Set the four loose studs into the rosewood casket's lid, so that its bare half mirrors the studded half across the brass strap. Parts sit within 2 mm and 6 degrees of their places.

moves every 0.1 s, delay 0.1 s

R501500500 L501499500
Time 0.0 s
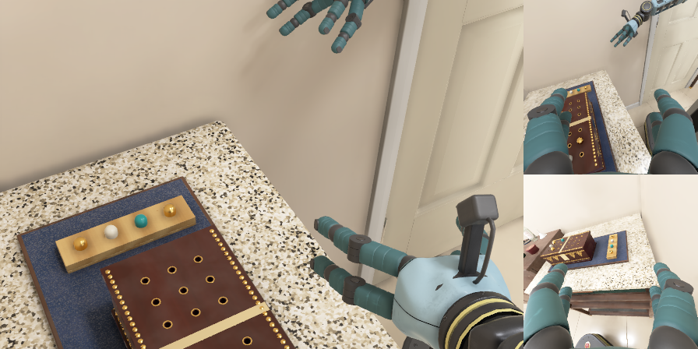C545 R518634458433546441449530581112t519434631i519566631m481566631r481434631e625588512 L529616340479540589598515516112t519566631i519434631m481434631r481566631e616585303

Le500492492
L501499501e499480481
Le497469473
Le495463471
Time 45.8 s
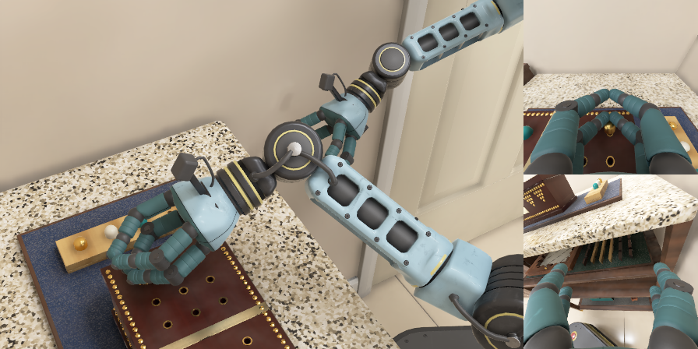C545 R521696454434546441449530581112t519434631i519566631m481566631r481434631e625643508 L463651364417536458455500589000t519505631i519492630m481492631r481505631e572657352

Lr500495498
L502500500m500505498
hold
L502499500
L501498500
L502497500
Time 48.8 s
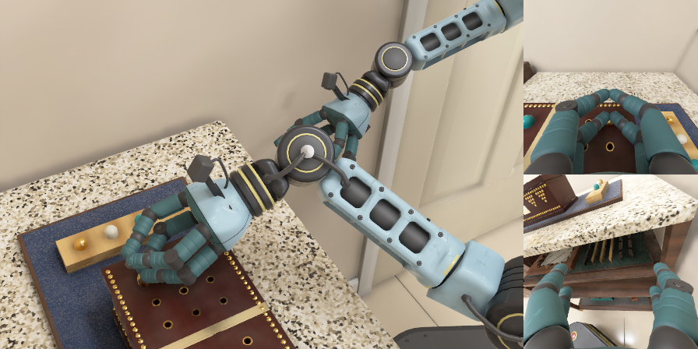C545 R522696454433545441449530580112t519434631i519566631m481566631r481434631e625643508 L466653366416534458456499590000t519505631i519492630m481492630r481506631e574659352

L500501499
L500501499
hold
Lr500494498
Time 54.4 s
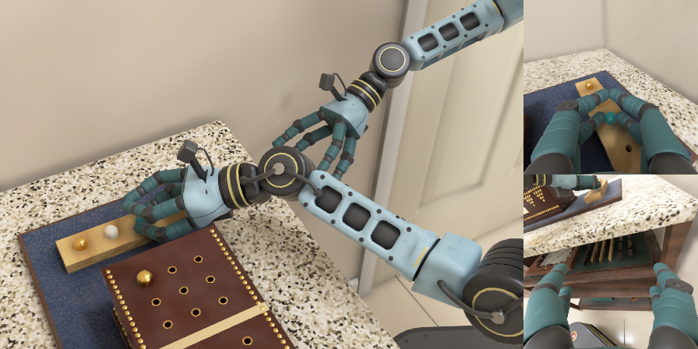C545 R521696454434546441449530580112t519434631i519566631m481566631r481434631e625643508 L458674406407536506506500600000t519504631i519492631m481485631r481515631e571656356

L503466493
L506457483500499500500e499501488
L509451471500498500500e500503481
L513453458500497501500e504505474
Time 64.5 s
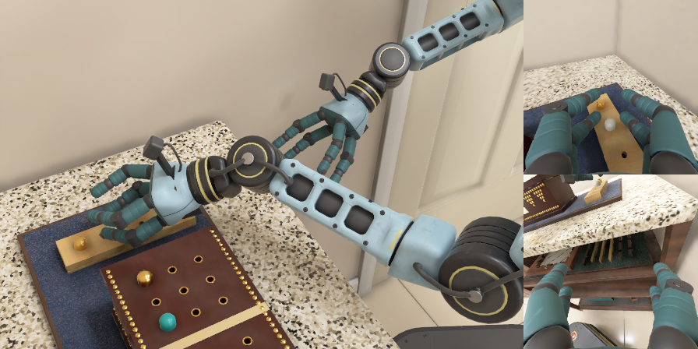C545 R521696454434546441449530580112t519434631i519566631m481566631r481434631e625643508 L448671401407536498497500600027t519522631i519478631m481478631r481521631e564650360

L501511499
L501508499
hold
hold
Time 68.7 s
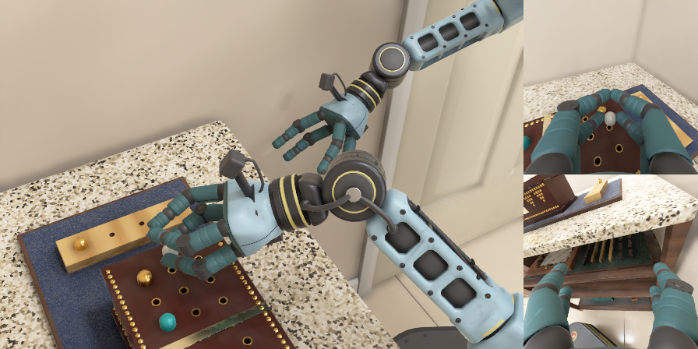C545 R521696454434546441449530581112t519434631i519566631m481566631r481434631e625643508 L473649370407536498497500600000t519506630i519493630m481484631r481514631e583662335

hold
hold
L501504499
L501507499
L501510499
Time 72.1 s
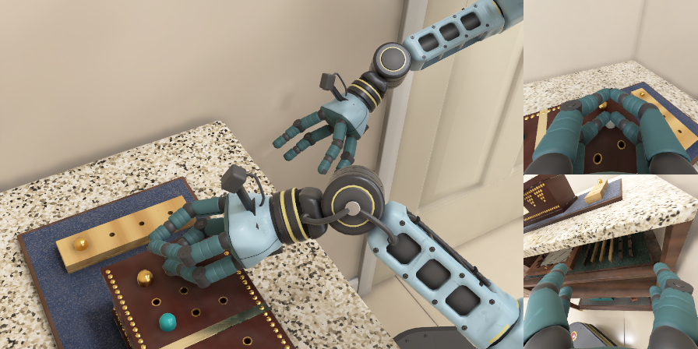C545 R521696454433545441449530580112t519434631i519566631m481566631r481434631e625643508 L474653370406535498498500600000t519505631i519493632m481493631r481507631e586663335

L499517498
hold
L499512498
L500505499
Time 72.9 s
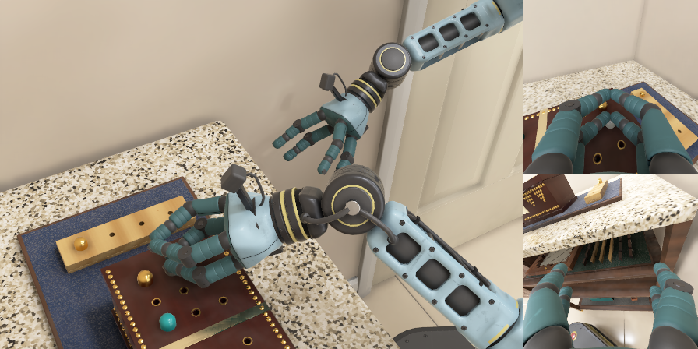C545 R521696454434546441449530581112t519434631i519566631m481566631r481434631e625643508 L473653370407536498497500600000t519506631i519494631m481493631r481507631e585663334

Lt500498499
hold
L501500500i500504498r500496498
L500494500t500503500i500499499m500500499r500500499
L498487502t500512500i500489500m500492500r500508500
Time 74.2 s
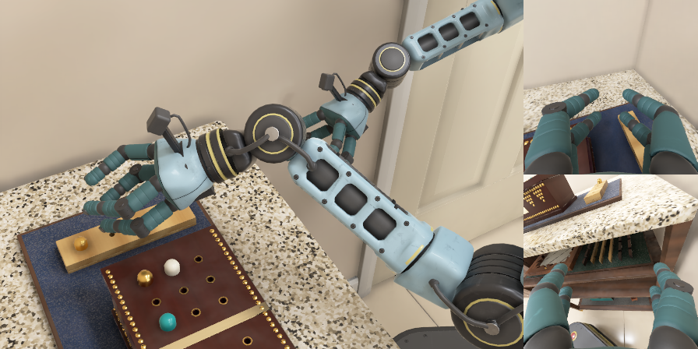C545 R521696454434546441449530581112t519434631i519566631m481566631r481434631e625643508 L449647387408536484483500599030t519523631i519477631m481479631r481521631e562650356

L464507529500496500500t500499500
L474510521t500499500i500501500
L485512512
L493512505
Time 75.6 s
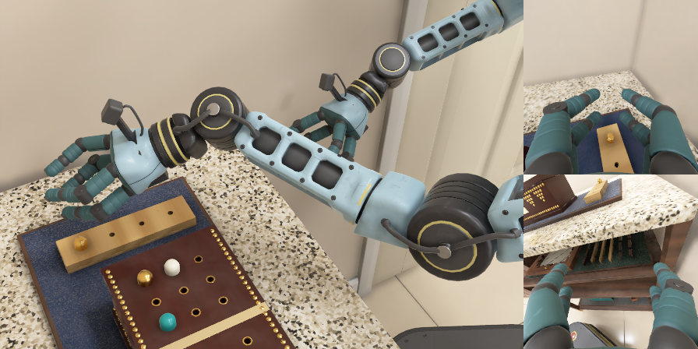C545 R521697454434546441449530580112t519434631i519566631m481566631r481434631e625644508 L438655395409536481480500598027t519522631i519478631m481479631r481521631e554639365

R501526500e500526500 L501526499e499525499
R501532500e499531498 L500532499e499527500
R501533500e499532497 L501533499e500528500
R501530499e499530498 L501530499e500528500
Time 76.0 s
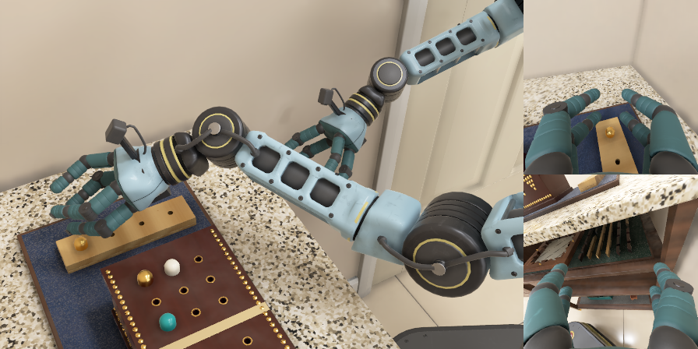C545 R521707454434546441449530580112t519434631i519566631m481566631r481434631e625653507 L438665395409536481480500598027t519522631i519478631m481479631r481521631e554648365

R501528499e499529499 L501528499e500528500
R501526499e499528501 L501526499e500528500
R500521500e499525504 L501521499e499527500
R500512500
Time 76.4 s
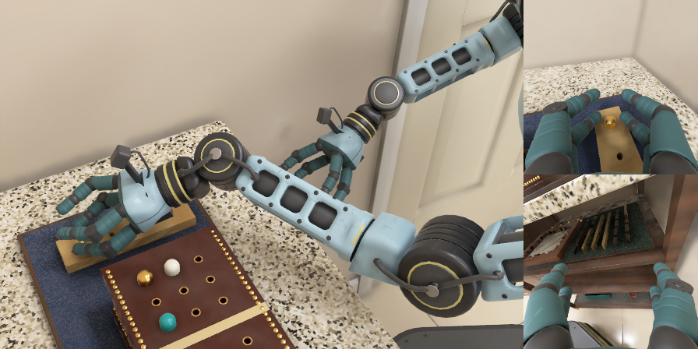C545 R521716454434546441449530580112t519434631i519566631m481566631r481434631e625662507 L438674395409536481480500598027t519522631i519478631m481479631r481521631e554658365

hold
R501501499
hold
L501501499
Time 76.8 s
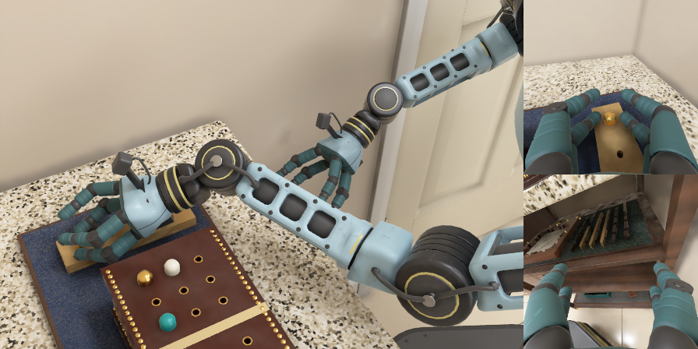C545 R521717454434546441449530580112t519434631i519566631m481566631r481434631e625664508 L438675395409536481480500598027t519522631i519478631m481479631r481521631e553660365

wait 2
L502500498t500495500i500505500m500505500r500496500
L502499498
Lt500494500i500505500m500505500
Lt500494500i500505500m500506500r500495500
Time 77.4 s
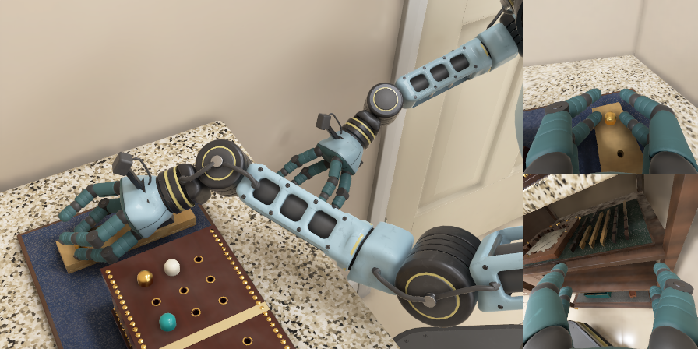C545 R521718454434546441449530580112t519434631i519566631m481566631r481434631e625664508 L439675395409536481480500598020t519518631i519482631m481481631r481519631e554660365

Lt500494500i500505500m500506500r500495500
Lt500494500i500505500m500506500
Lt500494500i500505500m500501500r500501500
Lt500494500i500505500m500501499r500501500
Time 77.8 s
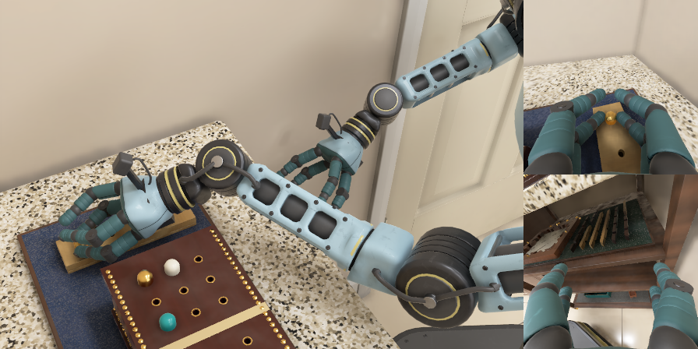C545 R521717454434546441449530580112t519434631i519566631m481566631r481434631e625664508 L439675395409536481480500598008t519511631i519487631m481485632r481516631e554660365

Lt500494500i500505500
Li500505500r500499500
Li500505500
Lt500498499i500502499m500503499r500497499
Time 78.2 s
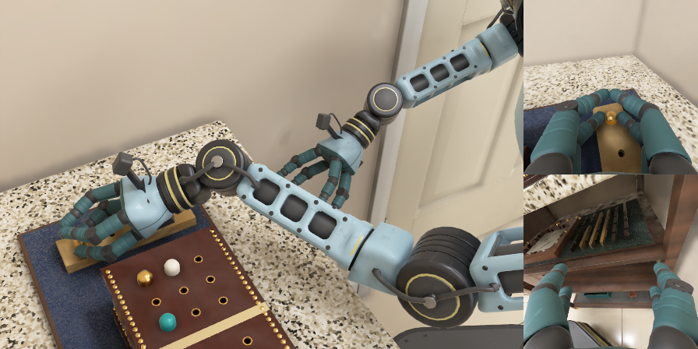C545 R521717454434546441449530580112t519434631i519566631m481566631r481434631e625664508 L439675395409536481480500598000t519505632i519491631m481485631r481517631e554660365

Lt500496498i500505498m500506498r500494498
L501499499i500504497
L501494499t500496498i500505497m500507498r500494498
L501487499m500506498
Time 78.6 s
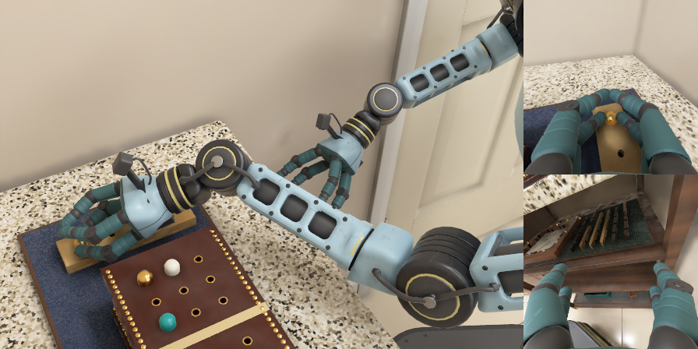C545 R521718454434546441449530580112t519434631i519566631m481566631r481434631e625664508 L439675395409536481480500598000t519505631i519492631m481486631r481516631e554660365

L503476498i500505498
L506467496500501500500
L515458490500503500500
L525452484500506501500
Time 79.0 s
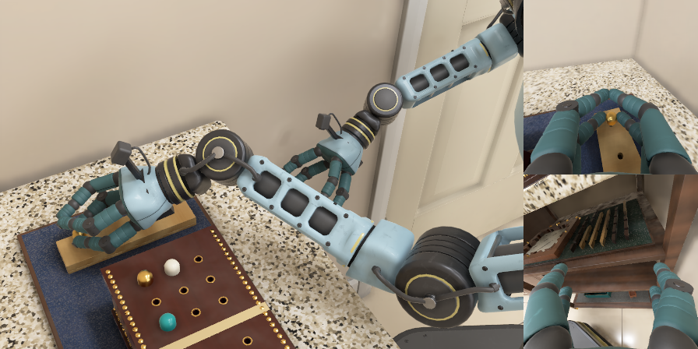C545 R521718454434546441449530580112t519434631i519566631m481566631r481434631e625664508 L439667395409536482481500598000t519504631i519492631m481486631r481516631e554661364

L536453477500508501500
L544457472500510501500e518526472
L549465468500510500500i500505498e521526468
L553471467500511500500e523525466
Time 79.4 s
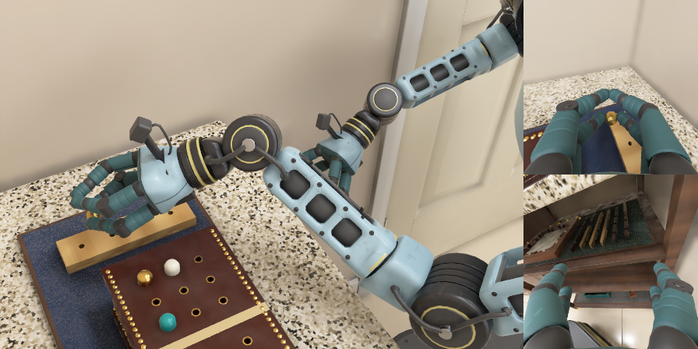C545 R521717454434546441449530580112t519434631i519566631m481566631r481434631e625664508 L451652387407536491490500600000t519504631i519492631m481486631r481516631e560670355

L555477465500510500500e526524466
L557482465500510500500i500504498e528522466
L557487465500508500500t500498498
L554492466499506500500
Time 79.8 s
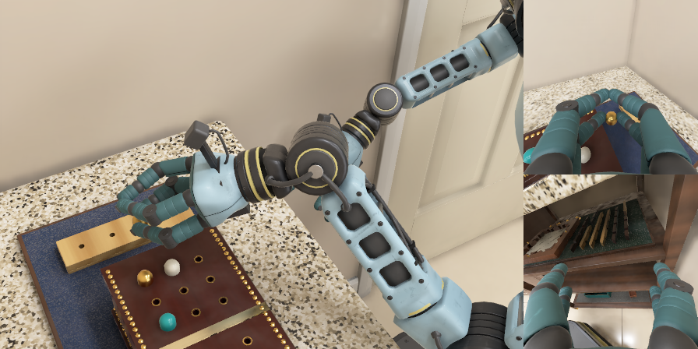C545 R521717454434545441449530580112t519434631i519566631m481566631r481434631e625664508 L469645376407536502502499600000t519504631i519491631m481486631r481516631e569678344

L547498471t500498499
L537503477
L523508486
L512511492
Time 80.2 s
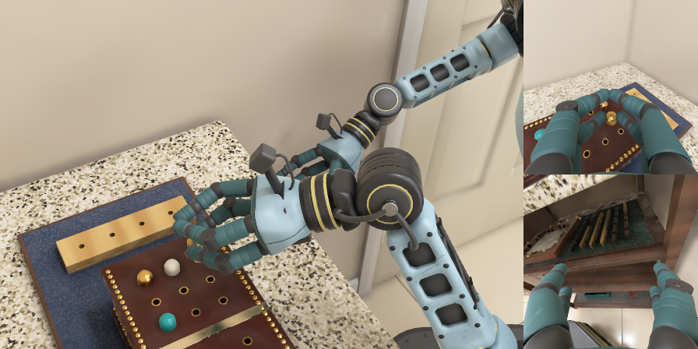C545 R521717454434546441449530580112t519434631i519566631m481566631r481434631e625664508 L483644367407536506506500600000t519505631i519492630m481486631r481516631e579682337

L504513497
L502512498
L501509499
Le503500496
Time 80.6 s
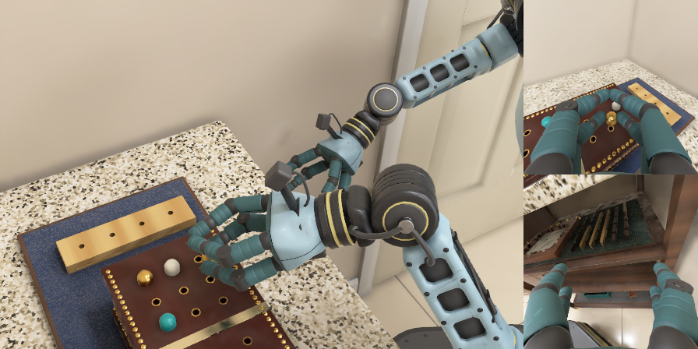C545 R521718454434546441449530580112t519434631i519566631m481566631r481434631e625664508 L485648366407536506506500600000t519505631i519492630m481486631r481516631e583683336

hold
hold
hold
L501503499t500498499
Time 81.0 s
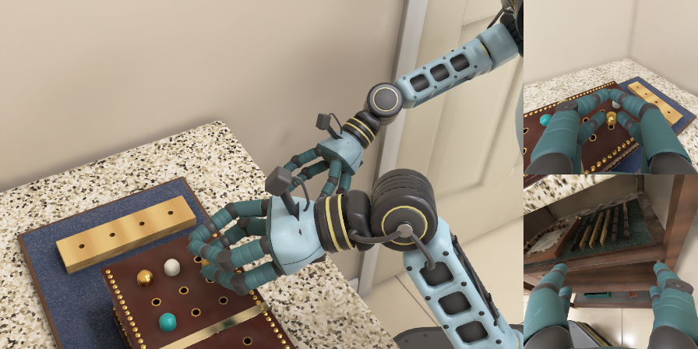C545 R521718454434546441449530580112t519434631i519566631m481566631r481434631e625664508 L485649366407536505506500600000t519505631i519492630m481486631r481516631e583683335

L501506499i500503499
L501509499
L500509499
L500509499
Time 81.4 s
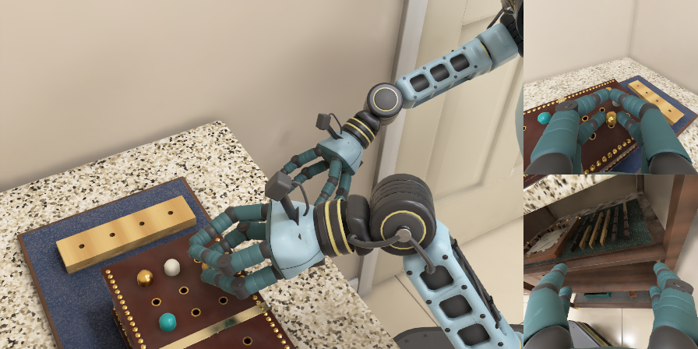C545 R521717454434546441449530581112t519434631i519566631m481566631r481434631e625664508 L485651366407536505506500600000t519505631i519492631m481486631r481516631e585684335

L501508499
L501506499
L501504500
hold
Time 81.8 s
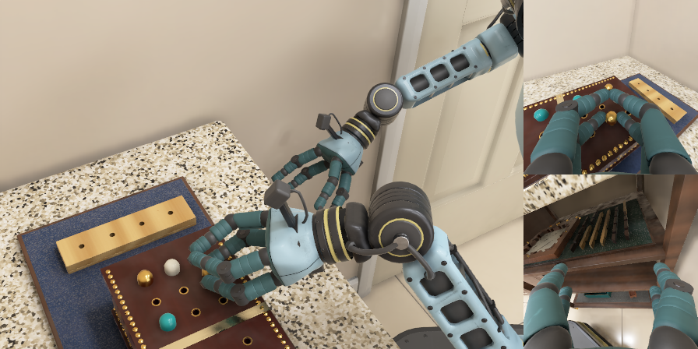C545 R521717454434546441449530580112t519434631i519566631m481566631r481434631e625664508 L485654366407536505506500600000t519505631i519492631m481486631r481516631e587684335

hold
L501497499
L501493499
L501490499
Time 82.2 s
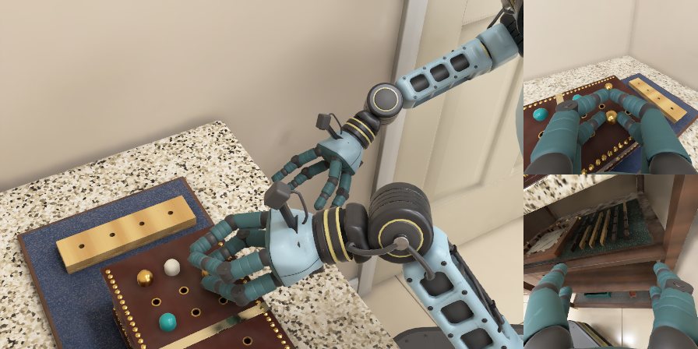C545 R521718454434546441449530581112t519434631i519566631m481566631r481434631e625664508 L485653366407536505506500600000t519505631i519492631m481486631r481516631e586684335

L501488500
L502490500
L501494501
L501497500
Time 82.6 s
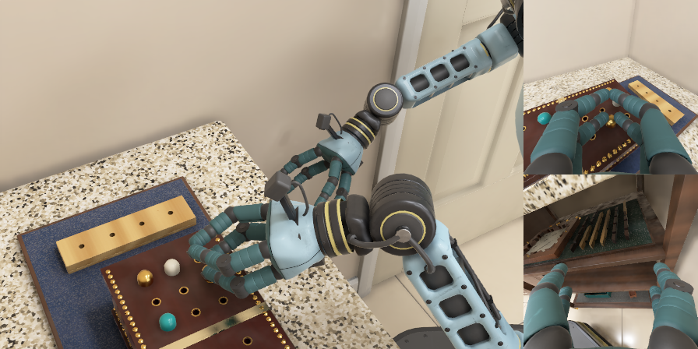C545 R521717454434546441449530581112t519434631i519566631m481566631r481434631e625664508 L485650366407536505506500600000t519505631i519492631m481491629r481511629e584684336

hold
Lt500502501i500501501m500501502r500499502
hold
Lt500501500i500502500r500498501
Li500503500m500504501r500496501
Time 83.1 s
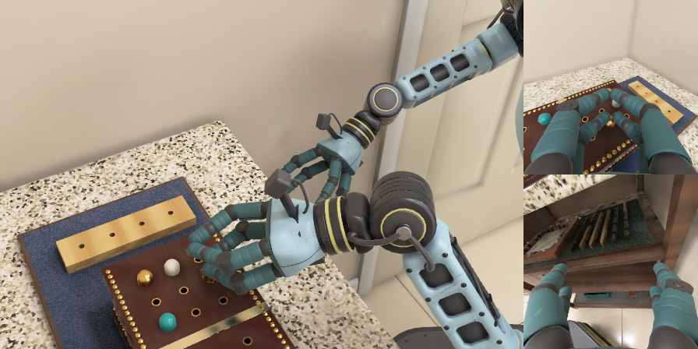C545 R521717454434546441449530581112t519434631i519566631m481566631r481434631e625664508 L485650366407536505506500600000t519507631i519492632m481492631r481510631e584683336

L501501499m500504500r500495500
L501503499t500499500r500495500
L501506499t500496498i500506497m500506497r500494497
L500508499t500488494i500519490m500519490r500482490
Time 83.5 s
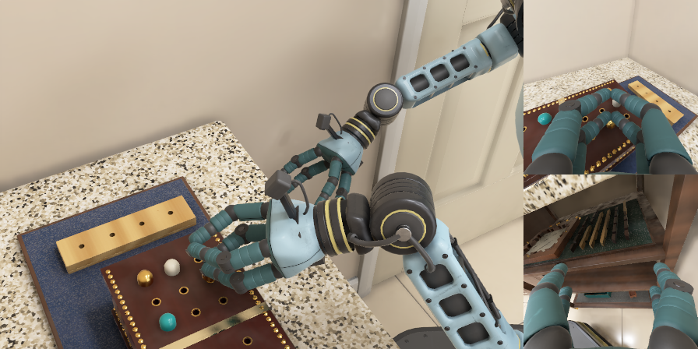C545 R521717454434546441449530580112t519434631i519566631m481566631r481434631e625664508 L485650366407536505506500600000t519507631i519493632m481494632r481507632e584684336

L500510499t500485492i500522487m500523487r500478487
L499512499t500492497i500512494m500513494r500488494
L499512499t500499499i500503498m500504498r500497498e506502495
L499512499
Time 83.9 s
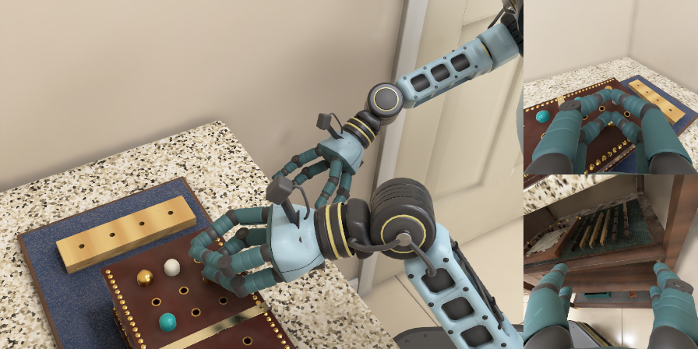C545 R521717454433545441449530580112t519434631i519566631m481566631r481434631e625664508 L485653366407536505506500600000t519506631i519494631m481495631r481507631e586684335

L500512499t500499499i500503498
L500514499
L499515498
hold
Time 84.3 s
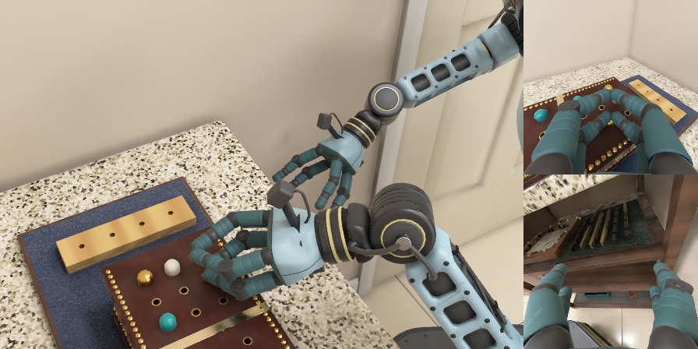C545 R521717454433545441449530580112t519434631i519566631m481566631r481434631e625664508 L485653366406534505506500600000t519506630i519493631m481494631r481508631e587684334

L499511499r500495498
L499504500m500505498
L500500500r500494498
hold
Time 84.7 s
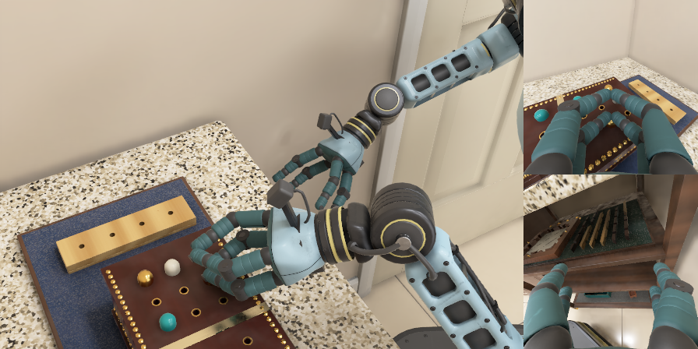C545 R521718454433545441449530581112t519434631i519566631m481566631r481434631e625664508 L485653366407535505506500600000t519506630i519493631m481494631r481508631e586684335

hold
hold
hold
L501493499t500503501i500499500m500501500r500499500
L501484499t500521504i500480503m500482503r500517503
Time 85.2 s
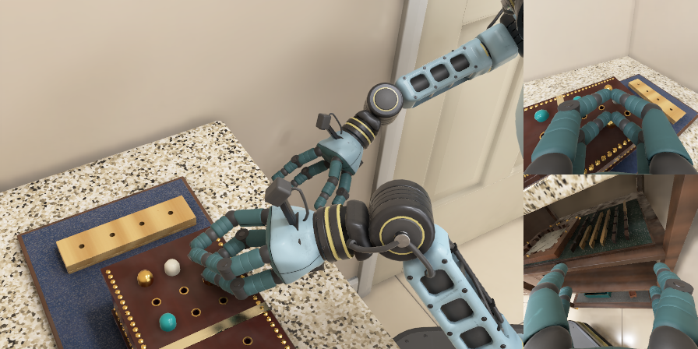C545 R521717454434546441449530580112t519434631i519566631m481566631r481434631e625664508 L485652366407536505506501600000t519507631i519493631m481494631r481508631e586684335

L505469496t500538503i500459502m500461502r500538502e480493501
L510459493t500543500i500454500m500455500r500543500e474490501
L515457489t500531497i500466498r500533498e474490500
L517461488t500515497i500483497e477490501
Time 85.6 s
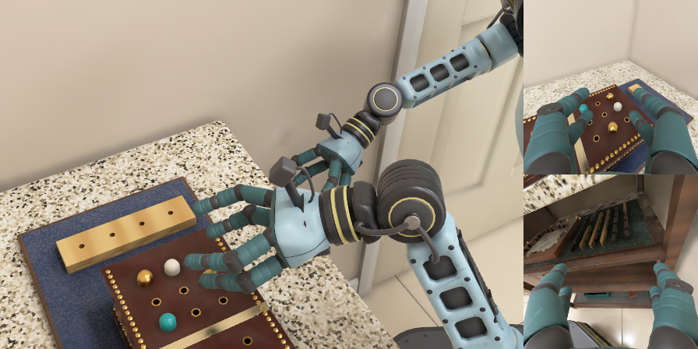C545 R521717454434546441449530580112t519434631i519566631m481566631r481434631e625664508 L487641364407536505506500600081t519549633i519452633m481455633r481546633e578681336

L514470490m500492498e482492500
L510478493
L506487496
Lt500499500
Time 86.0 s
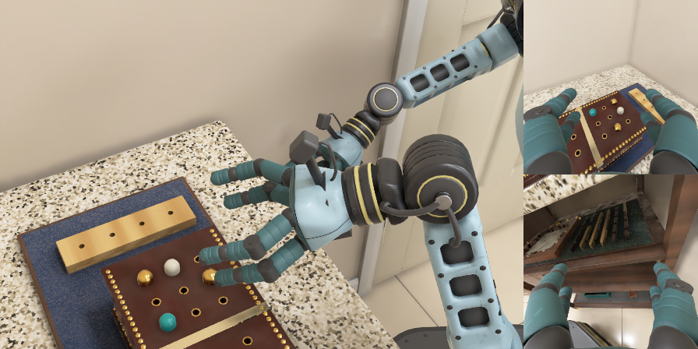C545 R521717454434546441449530581112t519434631i519566631m481566631r481434631e625664508 L491633361407536506506500600092t519554631i519446631m481447631r481553631e573679336

Li500501500
hold
hold
hold
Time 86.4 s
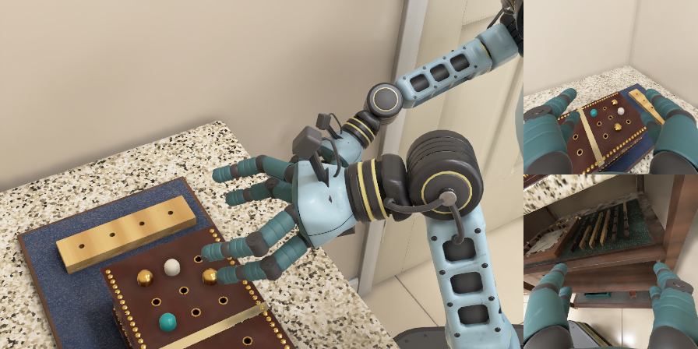C545 R521717454434546441449530581112t519434631i519566631m481566631r481434631e625664508 L491632361407536505506500600090t519553631i519447631m481447631r481553631e573679336

L501500499
hold
hold
hold
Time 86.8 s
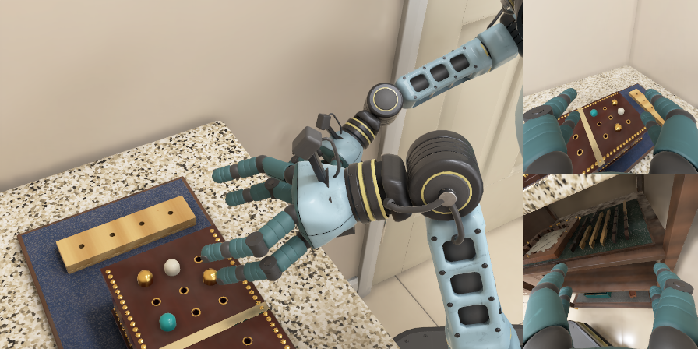C545 R521717454434546441449530581112t519434631i519566631m481566631r481434631e625664508 L491632361407536505506500600090t519553631i519447631m481447631r481553631e573679336

hold
hold
hold
hold
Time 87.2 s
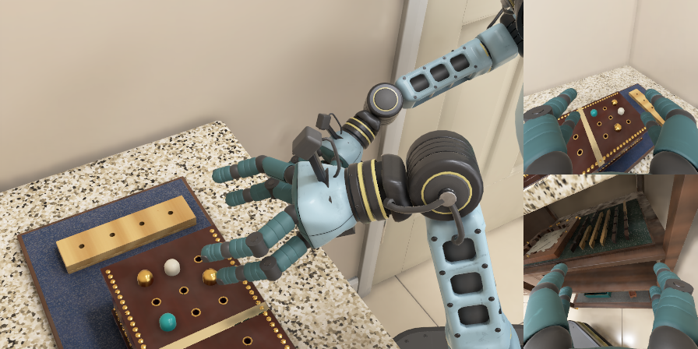C545 R521717454434546441449530581112t519434631i519566631m481566631r481434631e625664508 L491632361407536505506500600090t519553631i519447631m481447631r481553631e573679336

done
